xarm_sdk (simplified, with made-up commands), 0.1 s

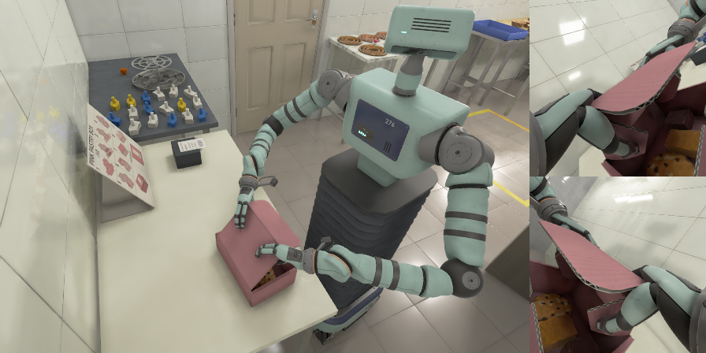R 517 -76 138, 34 51 -79, 69 44 57, 56, tips 13 5 105, 17 74 105, 3 73 105. L 525 66 137, 30 -53 -79, -64 50 -58, 56, tips 12 -5 105, 18 -74 105, 3 -73 105. Base. Camera 830 433 871, -44 -60 -67, -83 56 5
right.set_servo_cartesian([517.0, -75.7, 138.3, 144.1, -11.7, 130.6])
right.set_gripper_position(588)
right.move_thumb(12.9, 5.0, 104.6)
right.move_index(17.5, 73.5, 105.4)
right.move_middle(3.2, 73.2, 105.2)
left.set_servo_cartesian([525.2, 66.4, 137.0, -143.7, -11.0, -135.8])
left.set_gripper_position(588)
left.move_thumb(12.2, -5.2, 104.7)
left.move_index(17.8, -73.9, 105.5)
left.move_middle(3.5, -73.2, 105.2)
base.move(0.0, 0.0, 0.0)

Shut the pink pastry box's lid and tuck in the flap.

right.set_servo_cartesian([517.2, -75.3, 137.6, 144.3, -11.8, 130.5])
right.set_gripper_position(562)
right.move_thumb(15.4, 5.7, 105.2)
right.move_index(17.6, 71.0, 105.5)
right.move_middle(3.7, 74.0, 104.8)
left.set_servo_cartesian([526.3, 75.3, 138.3, -143.9, -11.1, -135.7])
left.set_gripper_position(689)
left.move_thumb(15.3, 1.3, 104.7)
left.move_index(17.8, -80.4, 105.9)
left.move_middle(3.5, -80.2, 105.2)
base.move(-0.1, 0.1, 0.0)
